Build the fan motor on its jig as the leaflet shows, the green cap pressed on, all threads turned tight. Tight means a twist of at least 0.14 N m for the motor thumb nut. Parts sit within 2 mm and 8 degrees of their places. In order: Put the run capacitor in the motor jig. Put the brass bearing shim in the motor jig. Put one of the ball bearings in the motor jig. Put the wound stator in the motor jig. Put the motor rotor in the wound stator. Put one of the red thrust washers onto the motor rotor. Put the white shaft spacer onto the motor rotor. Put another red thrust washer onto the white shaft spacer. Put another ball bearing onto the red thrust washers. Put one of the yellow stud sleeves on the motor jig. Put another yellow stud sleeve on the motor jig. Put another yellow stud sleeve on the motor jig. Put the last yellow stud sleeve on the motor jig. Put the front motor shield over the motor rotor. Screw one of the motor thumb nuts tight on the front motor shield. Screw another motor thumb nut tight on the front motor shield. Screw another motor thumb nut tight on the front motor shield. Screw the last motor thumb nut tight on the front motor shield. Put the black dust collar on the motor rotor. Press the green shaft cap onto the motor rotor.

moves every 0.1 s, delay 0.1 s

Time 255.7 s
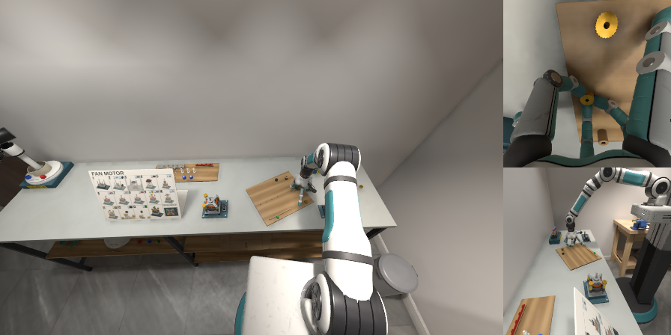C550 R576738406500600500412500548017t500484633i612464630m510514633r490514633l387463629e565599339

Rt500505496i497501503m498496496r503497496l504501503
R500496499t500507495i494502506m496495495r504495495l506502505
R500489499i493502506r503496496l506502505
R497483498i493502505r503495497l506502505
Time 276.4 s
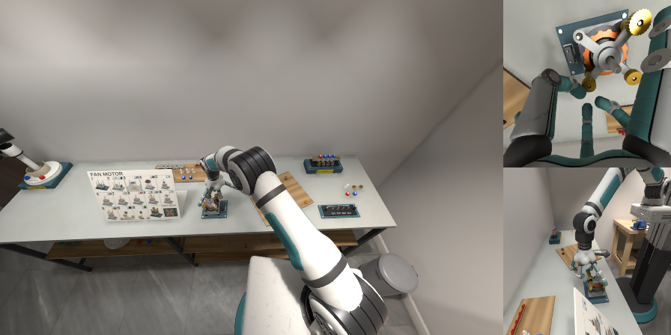C550 R453714384500600501452499588023t500484629i613463629m512517632r488517632l388464630e501587319

R498501498499465499500t500485508
R502502497500481499500
R506503494500501500500t500490506
R507499491500518500500t500503499
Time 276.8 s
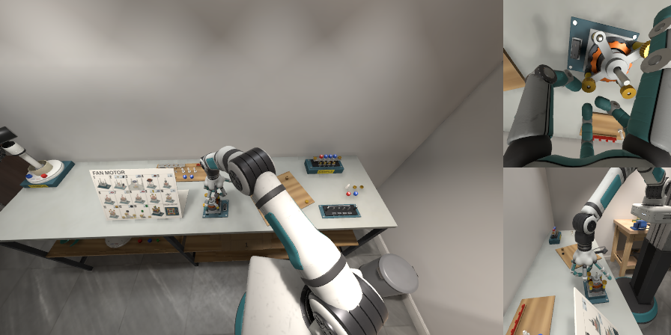C550 R454715385501600500423500564031t500471637i613463629m512517632r488517632l388464630e502589321

R504499487500521500500t500509496
R497499487500512500500t500510495
R494500491500513500500
R496500496501528500500
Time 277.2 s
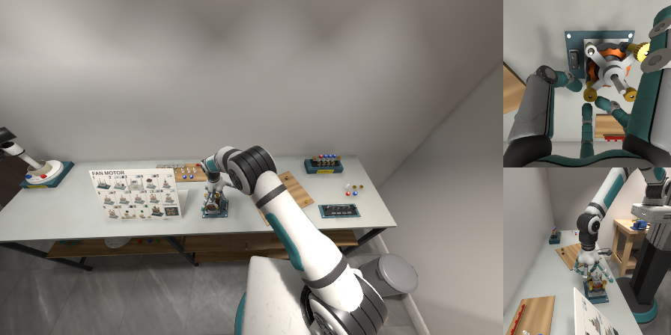C550 R454715381500600500439500579028t500476634i613463629m512517632r488517632l388464630e502586319

R500500498500533500500
R501499499500519501500
hold
R501498499
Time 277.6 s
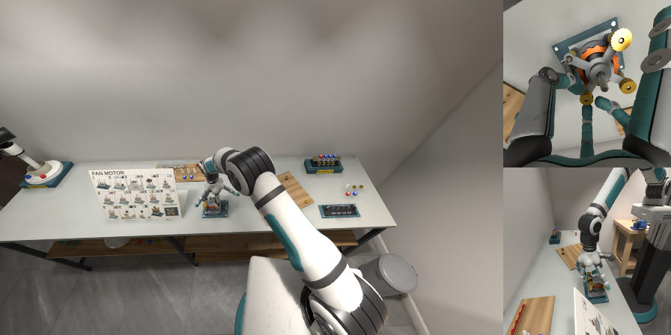C550 R453715380500600500471500596026t500479633i613463629m512517632r488517632l388464630e501586319

R501498499500500500500
hold
hold
Rt500503500m499498500r502498500l499500499
R501498499t500505500m498496500r503496500
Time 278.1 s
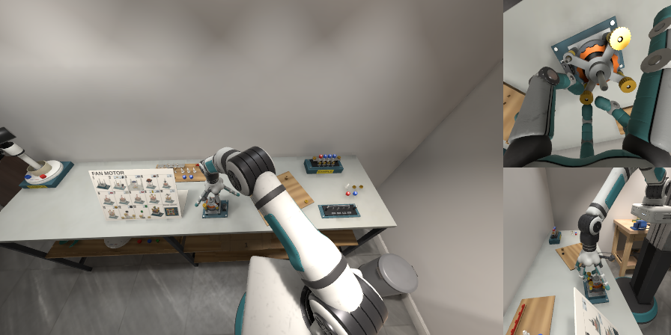C550 R453715380500600500471500596026t500479633i613463629m512517632r488517632l388464630e502586319

hold
R501499499t500505500m497496500r503496500
Rt500500499m497496500r500499500
Rt500501499m499500500
Rt500510492i497501502m495494494r505492493l499500499
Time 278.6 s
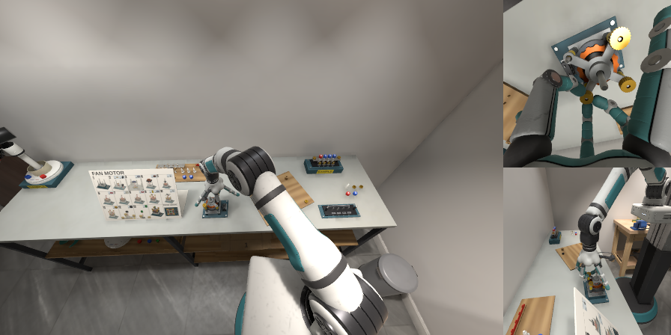C550 R453715381500600500471500596018t500482633i613463629m510512633r490514633l389464631e502586319

R501500498500502500500t500519485i494502505m491488487r510486487l502501502
R501499498500510500500i494502505m491487487r510486487l505502505
R501498499500518500500i494502505l507502506
R501498499500522500500i494502505l507502505
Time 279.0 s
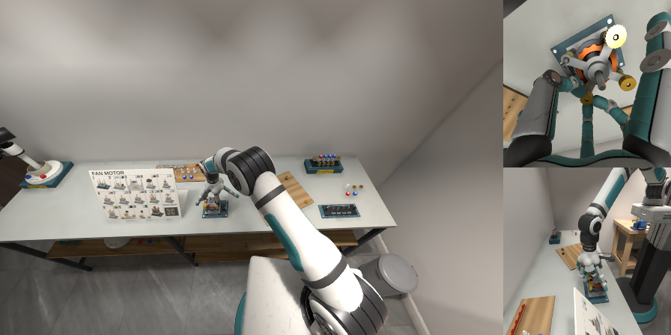C550 R453715380500600500481500598016t500484632i607465633m510512632r492514632l393465634e501586319

R501498499500523500500i494502505m489488488l506501504
R500498499500523500500t500518485i494502504m487488487r507484487l504501503
R500498499501521500500t500520482i494502504m485487484r508482485l506502504
R500498499501513500500t500522480i494502504m483486482r509480483
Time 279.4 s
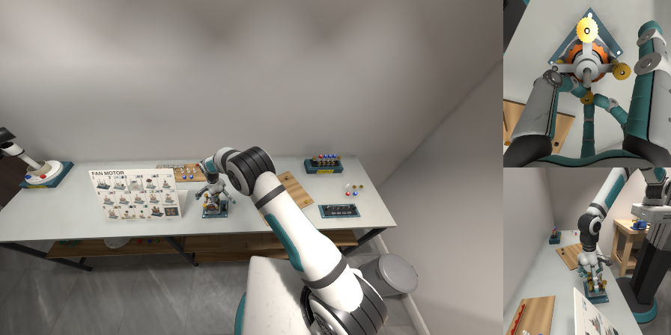C550 R453715380500600500515500599015t500485632i601467639m512510632r493515632l399467639e501586319

R500499499500505500500t500522479i493502504m483485481r509479482l502501501
Ri493502504r509479481l502501501
Rl502501501
Ri495502502m482485481l503501502
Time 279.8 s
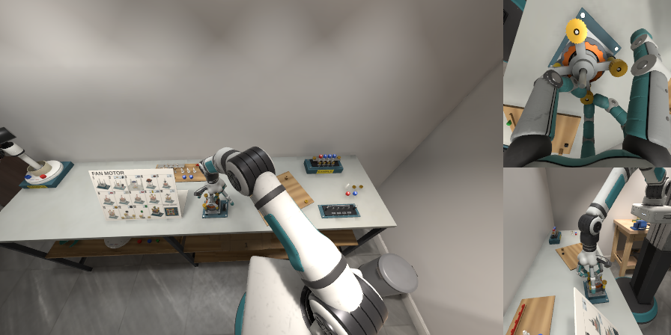C550 R453715380500600500522500597015t500485632i592470644m512511632r493515632l404469642e501586319

hold
Rt500518485i498501501m487487486r508484487
Rt500506495i502499499m495496496r503494496l500500499
Rt500499500i503499499m501500500r501500500l499500499
Rr500501500
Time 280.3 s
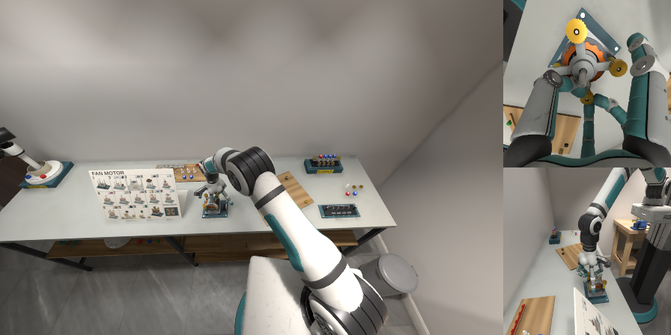C550 R453715380500600500522500597016t500485632i590471645m512511632r493515632l406470643e501586319

Rt500499500m501501500r499501500
Rt500499500m500502500
Rt500497500m502503500r498502500
Rt500497499r498503499
Rm501502500
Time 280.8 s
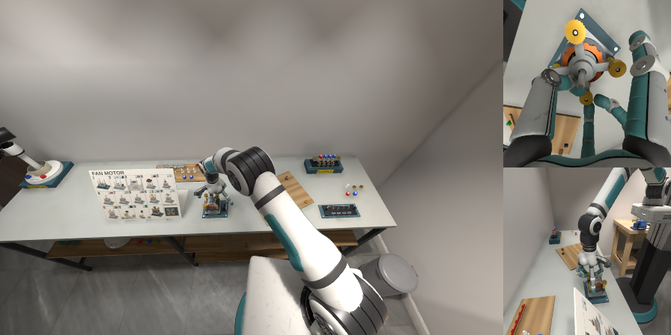C550 R453715380500600500522500597021t500481633i592470644m513513632r492517632l405469642e501586319

Rt500499500i507498496m500502500r498500500l494498496
Ri513496492m499502500l488496492
Ri513496492m498502501r498498501l487496491
Ri512496491l489496491
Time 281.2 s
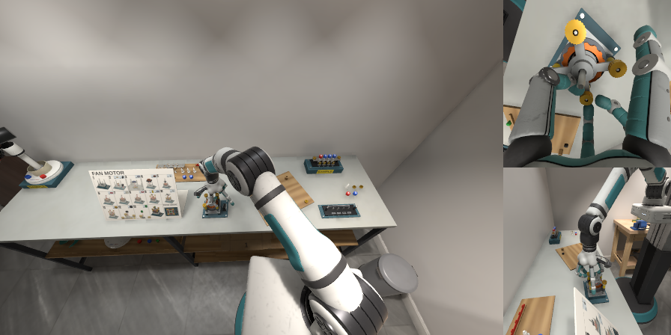C550 R453715380500600500522500597025t500480632i600468639m514515632r490518632l398467638e501586319

Ri509497492l493497494
Ri507498494l495498495
R501498498500498500500
R501498498500486500500
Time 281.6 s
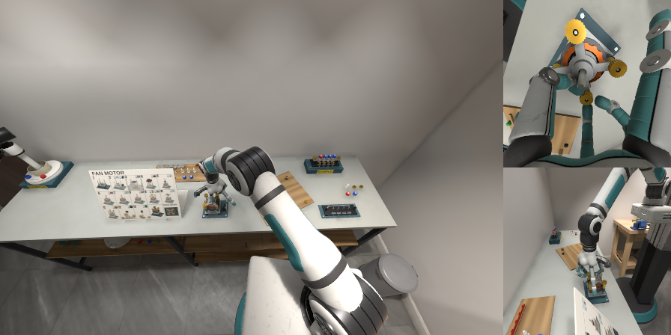C550 R453715380500600500522500598025t500480633i611464630m512516633r489517633l389464630e501586319

R501499499500473500500i501500499
R501499499500466500500
R501499499500468500500l499500500
R501498499500480501500
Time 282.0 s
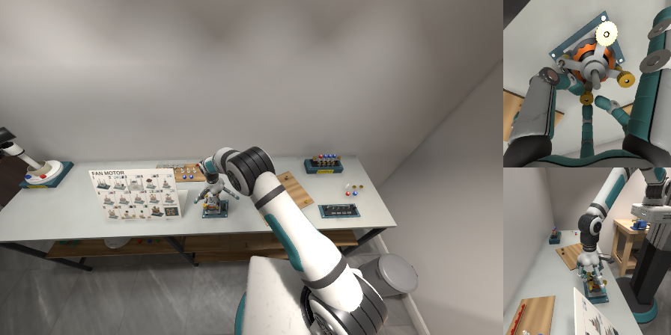C550 R453715380501600500482500598025t500480633i613464629m512516633r489517633l388463629e501586319

hold
hold
hold
Rt500504500m497497500r502497500
R501498499t500505500m496496500r502496500
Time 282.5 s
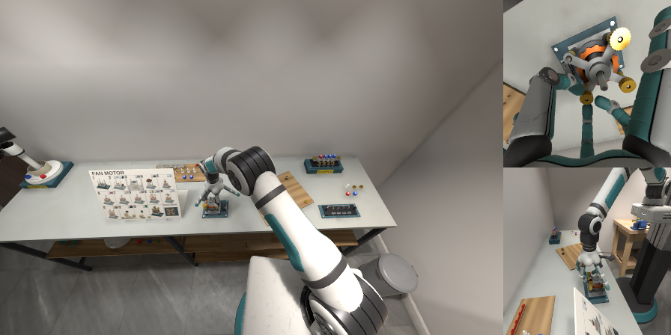C550 R453715380500600500471500596024t500480633i613464629m512516633r489517633l387463629e502586319

Rt500505500m496496500r503496500
R501499499t500501500m497495500r503495500
Rt500505496i499500501m497496496r502496497
Rt500514489i495501504m492489489r507489490l503501503
Rt500522480i494502505m488483481r512484482l506502505
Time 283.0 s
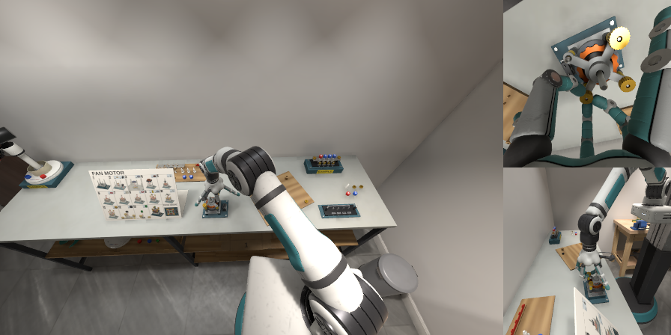C550 R453715380500600500471500596016t500483633i613464629m509512634r491513634l387463629e502586319

R501499498500501500500t500523478i494502505m487482480r513482480l506502506
R501499498500509500500t500523478i494502505m487481480l506502505
R501499499500518500500t500523478i494502505r513481480l506502505
R501499499500523500500i494502505l506502505
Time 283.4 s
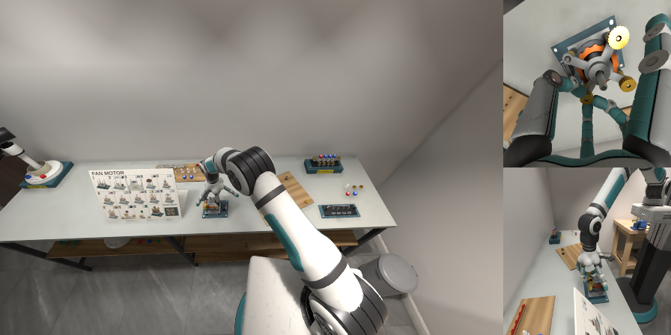C550 R453715380500600500477500597015t500485632i606466634m509512632r492513632l393465635e502586319

R500499499501524500500i494502504m485482480l506502505
R500499499501523500500i494502504
R500499499500521500500i494502504
R500499499500514500500i493502504r510480480
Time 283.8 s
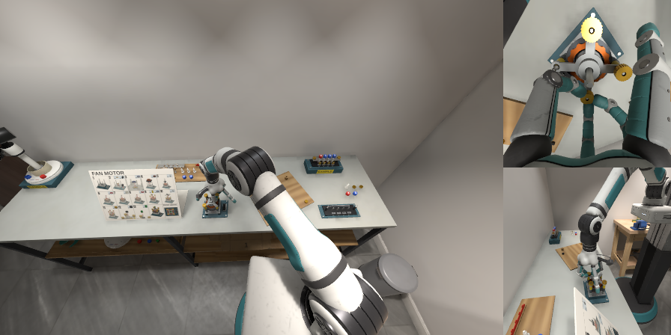C550 R453715380500600500510500599015t500485632i599468640m511512633r493514632l400467640e501586319

hold
hold
Rt500519484m487486485r508484486
Rt500507495i501500500m495495496r503494496
Rt500499500i502499499m500499500r500501500
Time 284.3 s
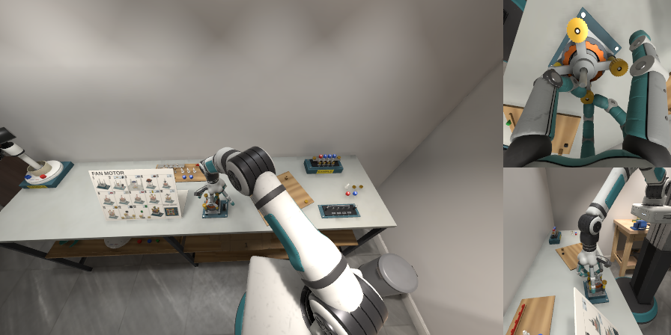C550 R453715380500600500522500598015t500484632i593470644m511512633r493514632l400468640e501586319

Rm500501500
Rt500499500m501501500r499501500
Rt500499500m501501500
Rt500497500m502503500r498502500
Rt500496499r498503499
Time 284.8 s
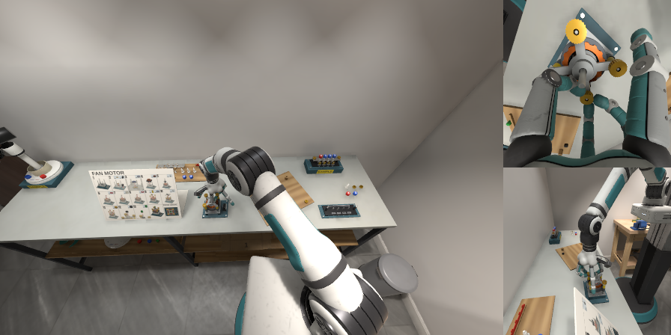C550 R453715380500600500522500597019t500482633i595469643m512513633r492516633l400468640e501586319

Rr498503499
Rt500499500i505499497m501502500r498501500l496499497
Ri511497492m500501499r498499500l493498495
Ri512496492
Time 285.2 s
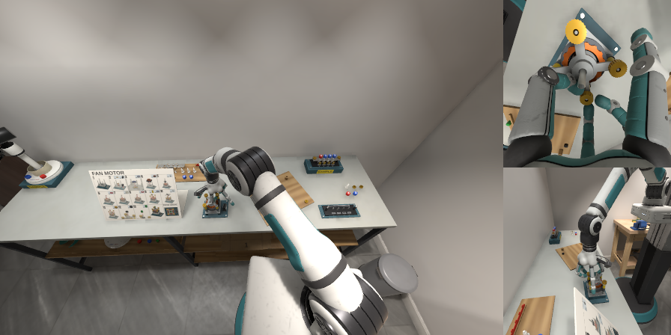C550 R453715380500600500522500597025t500479632i595469642m513515633r490518632l400468640e501586319

Ri512496491m499501500r499499500l493497494
Ri509497493m499501500l494498495
Ri505498495l494498495
R502496499t500498500m501502500r498501500l495498496
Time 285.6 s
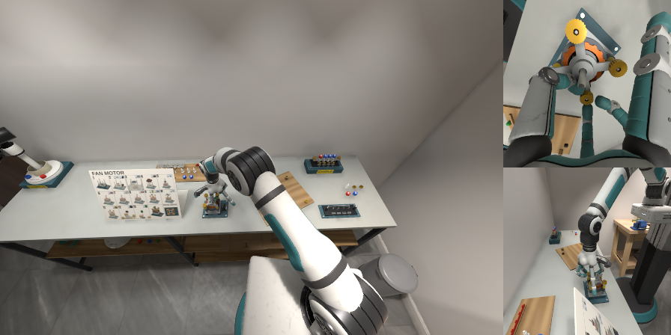C550 R453715380500600500522500597025t500479633i609465633m513516633r488517632l392465634e501586319

R506483499i503499497
R513471499500501500500
R530474499500502500500r499501500
R545485499500504500500i504499496l499500499
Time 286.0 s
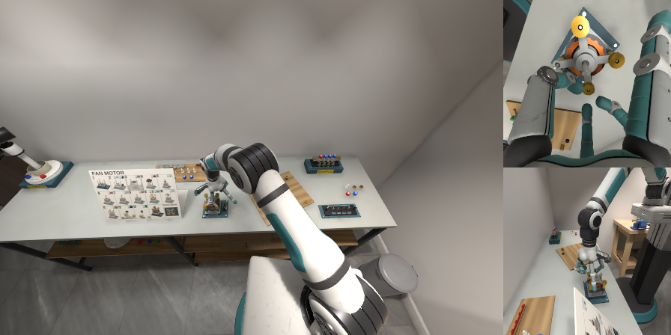C550 R456709380500600500523500597029t500477633i610464632m513518633r487518632l388463630e504581318

R552495500500505500500i503499497
R553501500500505500500
R553504500500505500500
R553505500500506499500
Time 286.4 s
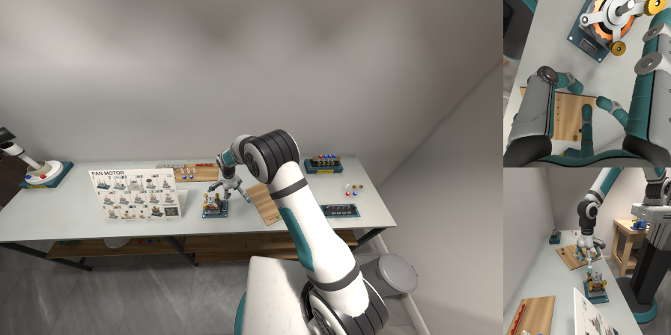C550 R476706381500600500529500596029t500477633i611464631m513518633r486518632l387463629e514571318

R553504500500506499500
R553504500500507500500
R553504500500507500500
R553505500500507499500
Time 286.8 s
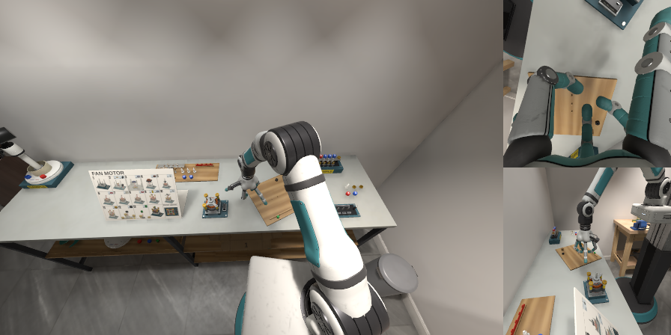C550 R499708382500600500538500593030t500477633i611464631m513518633r486518632l387463629e525567321

R552504500500507499500
R552504500500507500500
R553504500500507500500
R553505500500507499500
